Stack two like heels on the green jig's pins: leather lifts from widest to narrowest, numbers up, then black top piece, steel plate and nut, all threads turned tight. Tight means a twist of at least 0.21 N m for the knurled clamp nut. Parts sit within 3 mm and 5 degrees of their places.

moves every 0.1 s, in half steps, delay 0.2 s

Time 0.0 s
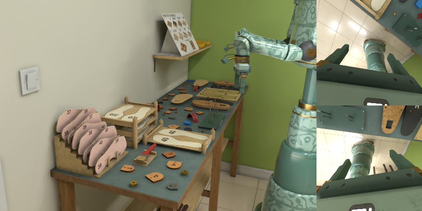C517 R623594718499600500503500600110e695551722 L601594617500600500503500600110e672545611

hold
L502496499500508500500
L502488499500518500496
L503476497500538500500
L506464495500560500496
L506454492500578500500
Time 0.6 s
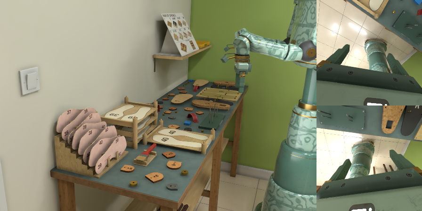C517 R623594718499600500503500600110e695551722 L601592617500600500512500599106e672545611

L508448491500588500497
L508446491500594500500
L508444491500596500496e491496484
R500496494500496500500 L506448492500588500500e488496489
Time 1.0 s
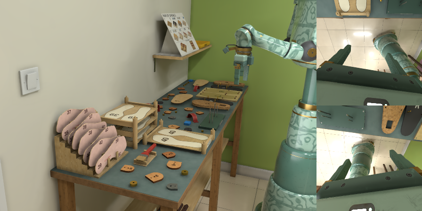C517 R623594718499600500503500600110e695551722 L602584616500600500557500582099e672545608

R498490486500492500500 L505456493500574500500e489496496
R496486480500488500500 L503462495500564500500e483490449
R490476464500476500493 L505458493500568500497e473474390
R483458436500460500500e470492480 L508454488499582498500e464456363
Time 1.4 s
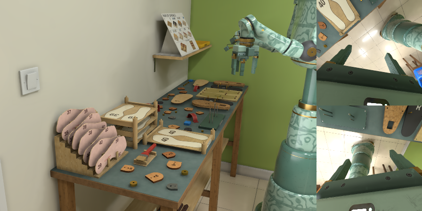C517 R623593716499600500499500600110e695551721 L604573614499600500596500527095e671544606

R477442410500444500494e455488478 L510448487500592497496e460442374
R475434398500434500500e440482485 L509446489500594497500e462434393
R472430393499428498494e432474479 L509444492502596499496e465430412
R472428393499428498500e424466478 L510442494502596499500e468430425
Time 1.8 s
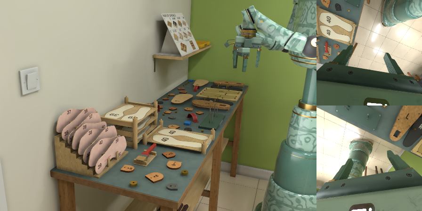C517 R619583702499600501468499595097e689550718 L605563612500600499595500468088e664537582

R470426390497428500494e405456499 L509442492502596499497e472428435
R471428388498428501500e391442513 L508444491502596499500e474428444
R473428390499428498494e387426506 L508444491502596499496e477428451
R474428391499428498500e395412484 L506442492502594499500e481428456
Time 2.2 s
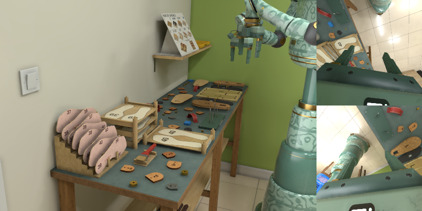C517 R613568679499600500425499566085e673543715 L607551610500600499552499415081e657522566

R475428393496430498494e411404465 L508442491500594500497e485436463
R475430393497432500500e425398451 L508444491500592500500e490442472
R477436404497440500497e442402447 L509452492502582499500e492456481
R481448422497450500500e460416453 L506460495502566499500e494462484
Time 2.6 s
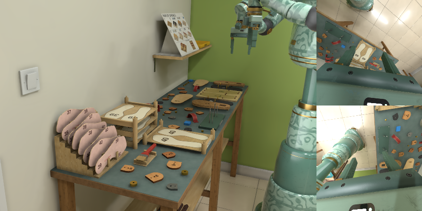C517 R607554657500600501402500521073e651526712 L608539608500600499486499401074e653508558

R489466449497466500500e479444468 L503474497500544500500e495472488
R493482477 L501488502500520500500
L501496502500506500497
L501500502500500500497
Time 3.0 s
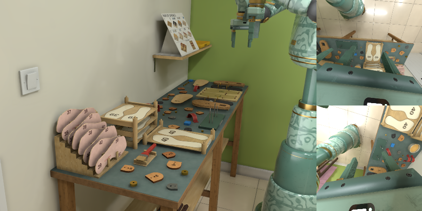C517 R604545643500600502401500489070e642508702 L609533607500600500447500415074e652500554

R501500502497500500500 L502500499500498500497
R502500499 L502500499
hold
L501498502
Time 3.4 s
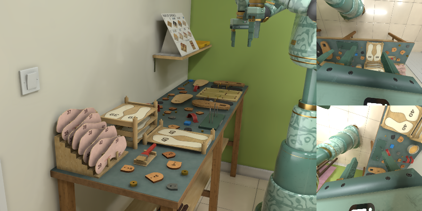C517 R604545643500600500401500489070e642508702 L609533607500600500447500415071e652500554

hold
hold
hold
hold
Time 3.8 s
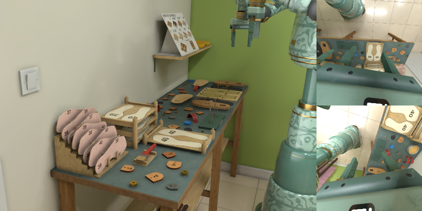C517 R604545642500600500401500489070e642508702 L609532607500600500447500415071e652499554

B501503499
B503508497
B505513495
B507519494
B509525492
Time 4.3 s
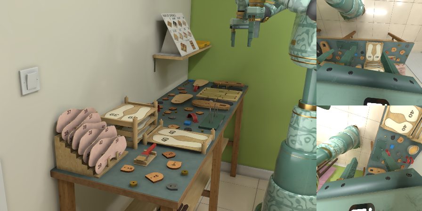C517 R603545642500600500401500489070e642508700 L608532607500600500447500415071e651499553

B511530490
B513535488
B514539487
B516544485
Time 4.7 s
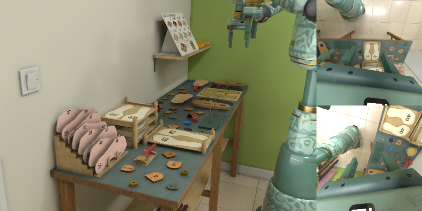C517 R598545633500600500400500492070e639508693 L602532598500600500445500417071e645499545

B518548484
B519552482
B520554481
B522557481
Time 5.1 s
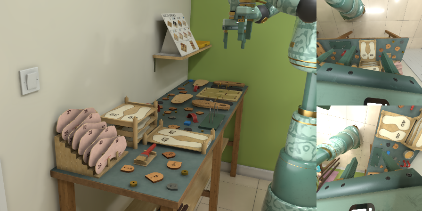C517 R590545620500600500400500496070e633508678 L592532585500600500441500419071e633499530

B523560480
B523562479
B523562479
B524563479
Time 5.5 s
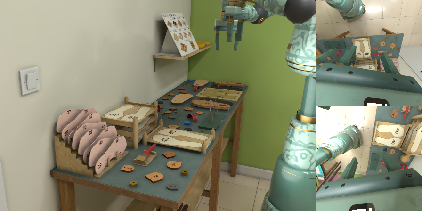C517 R579545605500600500400500501070e624508659 L580532570500600500437500422071e615499511

B524564478
B524563478
B524562479
B523561480
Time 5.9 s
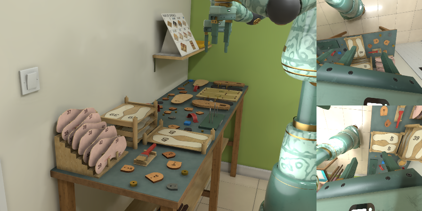C517 R563545586500600500400500508070e613508639 L561532550500600500432500427071e595499492

B522560480
B521557480
B521554481
B519551483
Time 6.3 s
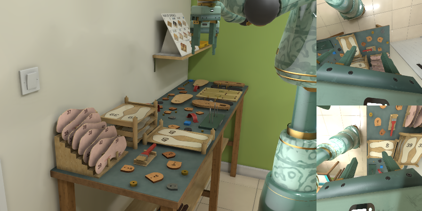C517 R548545570500600500401500514070e601508620 L544532535500600500427500431071e575499474

B518547484
B516543485
B514539487
B512534489
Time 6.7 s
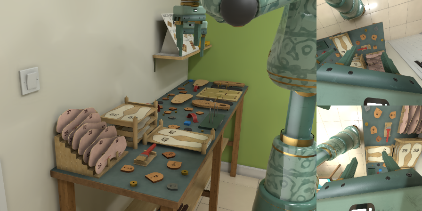C517 R534545558500600500402500519070e590508604 L529533523500600500424500435071e556499460

B511529491
B509524492
B506518494
B504512495
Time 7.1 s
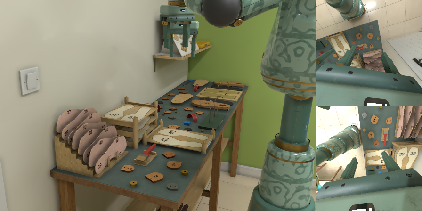C517 R526545550500600500402500522070e582508594 L519532515500600500422500437071e543499451

B503507498
hold
hold
hold
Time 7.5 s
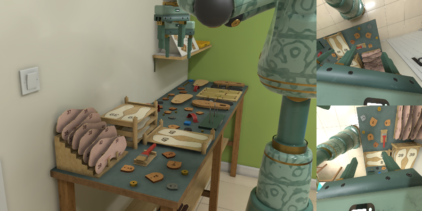C517 R523545547500600500403500523070e579508590 L516532513500600500422500438071e538499448

hold
R502506499e498502504 L502506499e499500498
R502512499e497508505 L502512499e499502496
R500520500e496514508 L500520500e498508494
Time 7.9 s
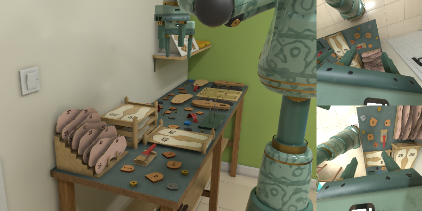C517 R523545548500600500403500523070e579508590 L516532513500600500422500438071e538499448

R500526500e495520507 L500526500e496514495
R501532502e495526507 L501534502e497522497
R501538502e498532507 L501538502e497528497
R500544500e498536507 L502544499e499534496
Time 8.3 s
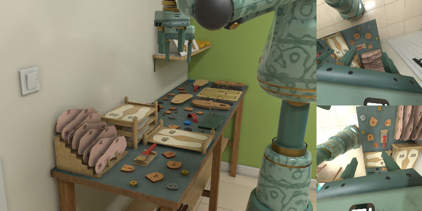C517 R523550547500600500403500523070e578510591 L516538513500600500422500438071e538501447

R500552500e498542504 L502550499e500540497
R500550500e498542504 L500550500e500542497
R501546502e498542504 L500546500e499540498
R503546500e498540504 L500544500e499540498
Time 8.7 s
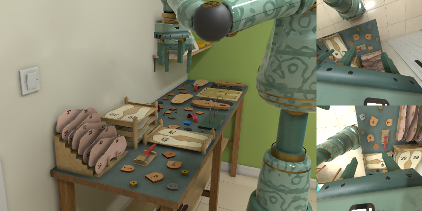C517 R523560547500600500403500523070e578518593 L516547513500600500421500438071e538508446

R502542499e498538504 L501540502e499536498
R502538499e497538503 L503540500e499536498
R500540500e497540503 L503542500e499538498
R500544500e498540504 L502544499e499540498
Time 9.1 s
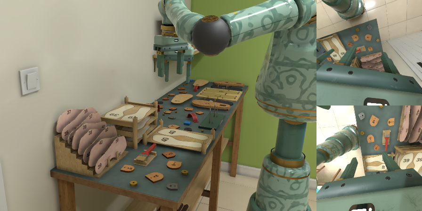C517 R523569547500600500403500523070e578526593 L516557513500600500422500438071e537516446

R501542502e497538505 L500542500e499538498
R501538502e497538505 L500538500e497536500
R500542500e497540503 L501542502e497538500
R502542499e497540503 L503542500e499540498
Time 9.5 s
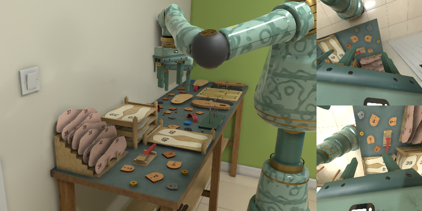C517 R523578548500600500403500523070e577535594 L516566513500600500421500438071e537524446

R502542499e497540505 L502542499e499538498
R501540502e497540505 L500540500e496538498
R501540502e497540505 L500540500e497538500
R500540500e495538504 L501538502e497538500
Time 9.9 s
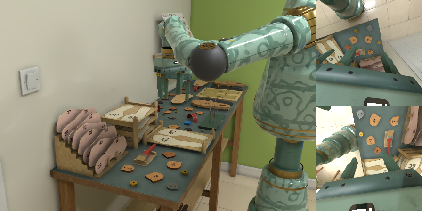C517 R523587547500600500403500523070e576543595 L516575513500600500422500438071e537532445

R502540499e495538504 L500540500e496538498
R502540499e495540504 L502542499e496540498
R500544500e495542504 L502544499e496542498
R500544500e494542505 L501544502e496542498
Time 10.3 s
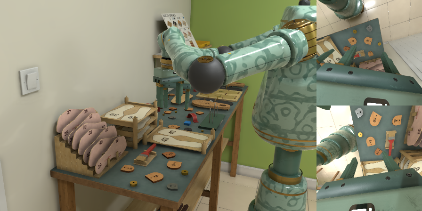C517 R523596547500600500403500523070e576551596 L516583513500600500422500438071e536540445

R501546502e495544507 L501546502e494542500
R501542502e495542507 L500542500e496540498
R502540499e494540505 L500540500e496540498
R502542499e494540505 L502542499e496540498
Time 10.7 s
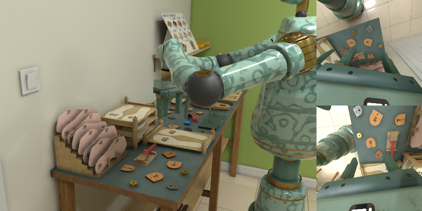C517 R523605548500600500403500523070e575560597 L516593513500600500422500438071e535549445

R501542502e492540506 L503542500e496540498
R501542502e494540508 L500542500e494540500
R500538500e492538506 L500540500e494538500
R500540500e492538506 L502540499e494538500
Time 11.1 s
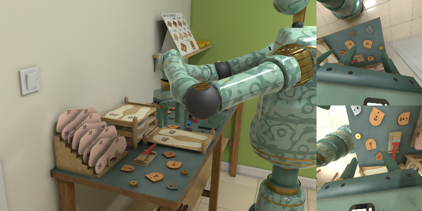C517 R523613548500600500403500523070e573568599 L516600513500600500422500438071e534557444

R500540500e492538506 L503540500e494538500
R503540500e491538508 L501540502e494540500
R502540499e491538508 L500540500e494540500
R502542499e491538508 L500542500e493540498
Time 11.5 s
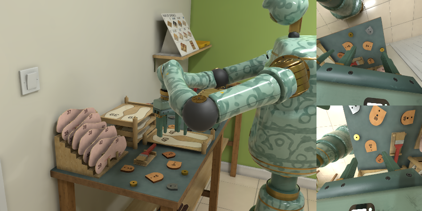C517 R523622548500600500403500523070e572576600 L516610513500600500422500438071e533565444

R500540500e489538509 L502540499e493538498
R501542502e489538509 L502542499e493540498
R501540502e489536509 L500540500e493538498
R500538500e488532510 L501538502e492536499
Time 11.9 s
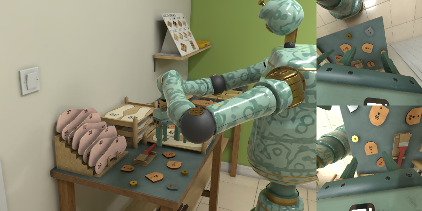C517 R523631547500600500403500523070e570584602 L516618513500600500422500438071e532574444

R502536499e486532512 L503534500e492536499
R502532499e485530513 L502532499e490534498
R501524502e488522510 L500526500e492526499
R501516502e491510508 L500518500e494518500
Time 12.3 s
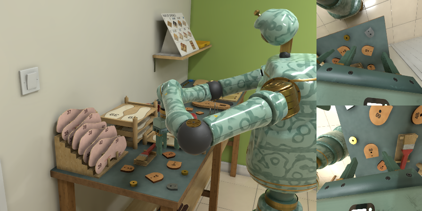C517 R523639547500600500403500523070e568592604 L516626513500600500422500438071e531581443

R502508499e494502505 L503508500e497510500
Re497498503 Le499504498
hold
hold
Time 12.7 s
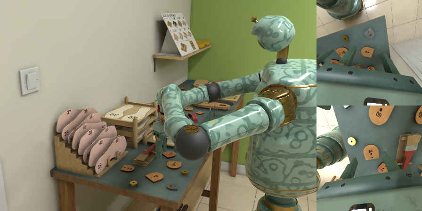C517 R523642547500600500403500523070e565594606 L516630513500600500421500438071e529586443

hold
hold
R500510503
R501520507
R501536510
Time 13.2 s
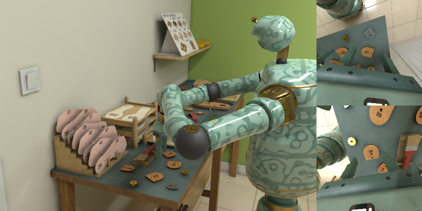C517 R523642547500600500403500523070e565594606 L516630513500600500422500438071e529585443

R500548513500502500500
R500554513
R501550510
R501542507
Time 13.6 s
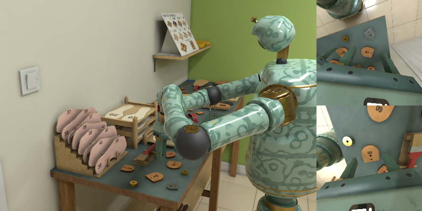C517 R523649549500600500403500523070e567598607 L516630513500600500422500438071e529586443

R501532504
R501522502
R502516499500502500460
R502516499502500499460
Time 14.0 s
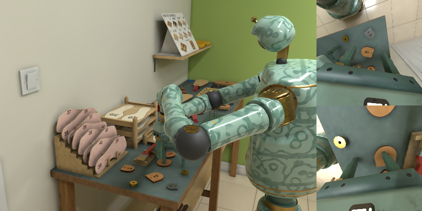C517 R522658551500600500403500524070e569603607 L516630513500600500422500438071e529586443

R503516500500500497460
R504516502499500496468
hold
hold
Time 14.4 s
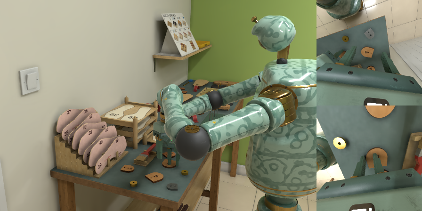C517 R522658551499600500403499524008e569604606 L516630513500600500422500438071e529586443

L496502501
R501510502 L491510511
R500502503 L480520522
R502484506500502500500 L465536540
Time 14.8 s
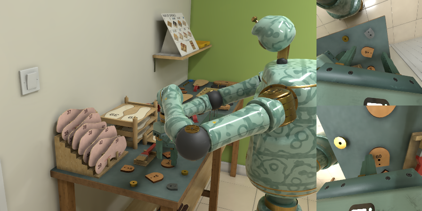C517 R523658551500600500403500524000e569604606 L516630513500600500422500438071e529586443

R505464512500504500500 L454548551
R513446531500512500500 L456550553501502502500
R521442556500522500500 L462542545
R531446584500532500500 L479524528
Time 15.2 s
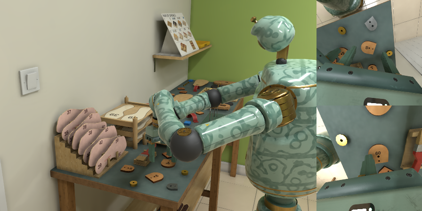C517 R523653552500600500404500526000e568602608 L508638521501600500421500438071e526591451

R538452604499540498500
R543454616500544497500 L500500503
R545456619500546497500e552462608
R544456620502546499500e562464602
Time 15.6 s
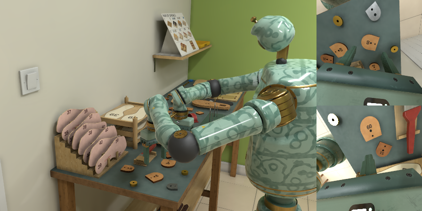C517 R530643570499600500413500549000e571594626 L504643526500600500421500439071e525595457

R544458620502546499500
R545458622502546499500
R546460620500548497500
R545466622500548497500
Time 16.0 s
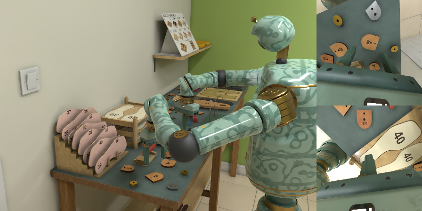C517 R538634595499600500433499574000e584586647 L504643526500600500421500439071e525595457

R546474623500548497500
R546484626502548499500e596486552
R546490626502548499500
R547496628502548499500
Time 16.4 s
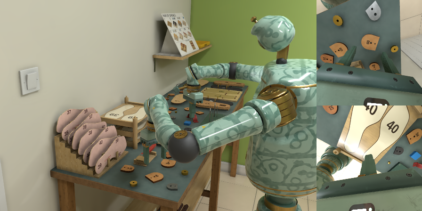C517 R547628620500600500461500592000e602579663 L504643526500600500421500439071e525595457

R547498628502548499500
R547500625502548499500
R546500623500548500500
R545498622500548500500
